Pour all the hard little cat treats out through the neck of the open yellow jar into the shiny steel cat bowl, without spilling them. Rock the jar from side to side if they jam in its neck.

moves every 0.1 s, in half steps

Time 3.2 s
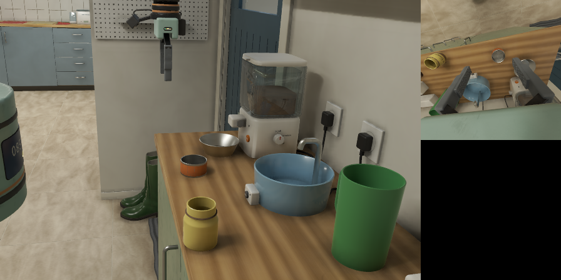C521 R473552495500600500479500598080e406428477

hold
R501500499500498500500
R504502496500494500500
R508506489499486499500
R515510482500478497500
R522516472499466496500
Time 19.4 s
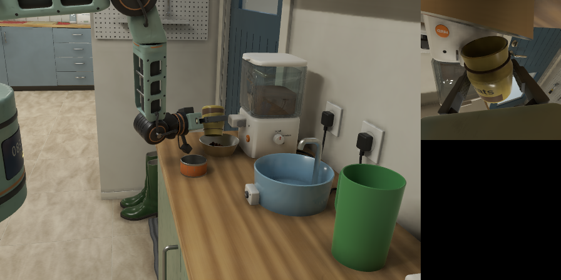C521 R509596551579507560442539572067e454501488

hold
hold
R499496499496500499500
R496494499490500493500
R496488499479498485500
R497484497467498479500e489476523
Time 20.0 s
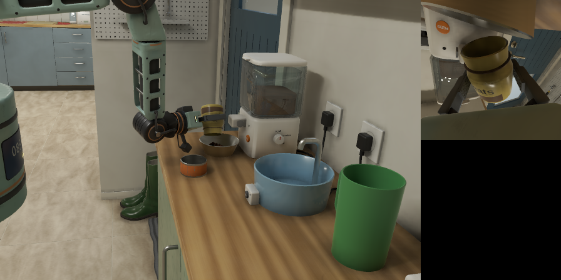C521 R508595551579507560443545569067e453500490

R500482494457502472500
R503480492450508471500
R503484489446514469500
R506484486446520472500
R506488480448526473500
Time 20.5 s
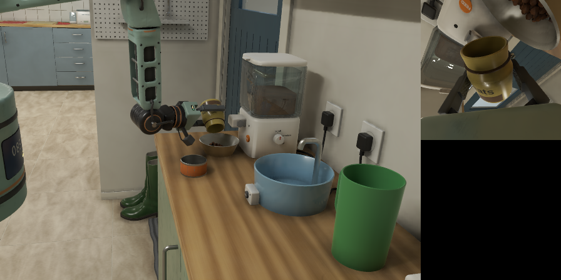C521 R509592550585511552460578549067e449493499

R504488479448530476500
R501490476446534480500
R498492473446536483500
R496494470448536488500e468490550
R496494470446536492500e469494545
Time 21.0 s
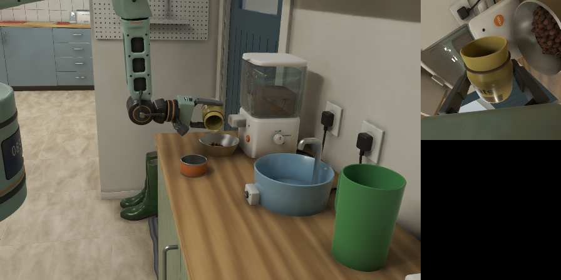C521 R509590544596513525482596520067e441490512

R494496469443534495500e469494543
R494496469443532497500e468498544
R496498467441528500500e470498538
R497498469441524503500e475496531
R498498470443518506500
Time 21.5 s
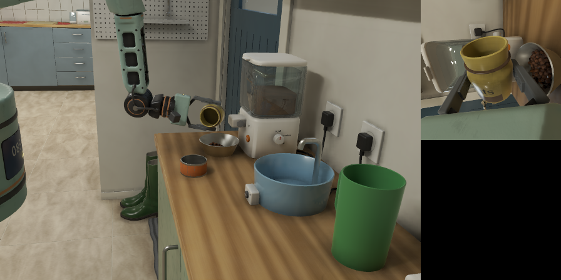C521 R508590537599516497484597481067e435489520

R498500476451510507500
R499498482462504504500
R500498486473500504500
hold
R500498497
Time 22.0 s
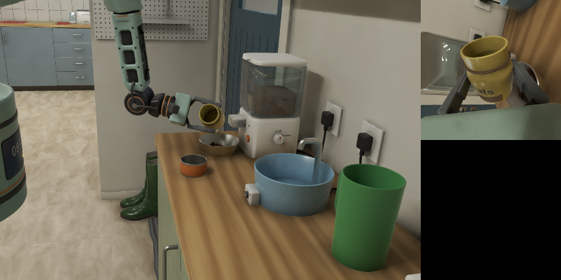C521 R508590534598518488479587456067e432488523

hold
hold
R499498493496500499500
R496498484492498500500
R493498468482496501500
R490498451472494503500
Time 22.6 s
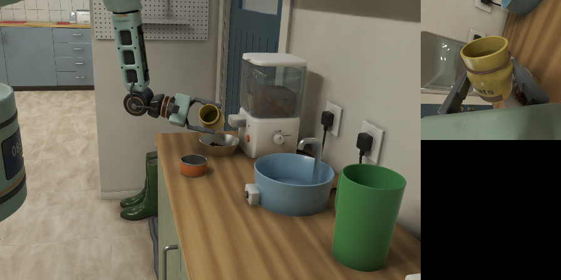C521 R508590531598517488479585451067e432488523

R487498428460494506500
R484498408452492506500e501488493
R483496393448492507500e504492490
R482498381446492506500e507498490
R484498374446492506500e510504490
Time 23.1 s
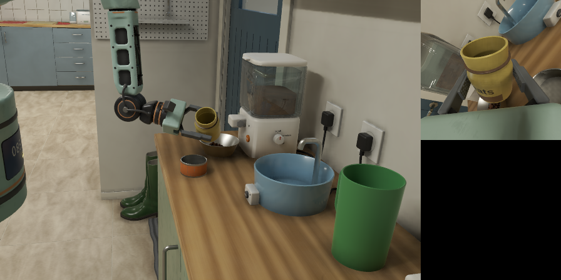C521 R505590512598518488480562424067e432486522

R482500370446490506500e514512489
R484498363449492506500
R485500359452492506500
R488500356455492506500e528536477
R488504353458494506500e534544472
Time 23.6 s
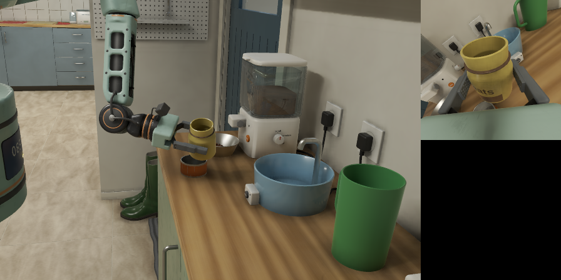C521 R502590482598518489484528405067e436490519

R491504350462494504500e541550462
R491508350466494503500e545562455
R494510350472496503500e546566447
R495516352479498502500e548572438
R499520361487498501500e546572428
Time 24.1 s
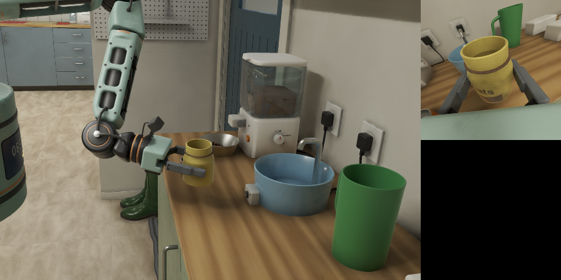C521 R501592449598518488487503401067e446503509

R501526374e543570422
R504532391497500500500e536564426
R504538408
R507542431
R507544448
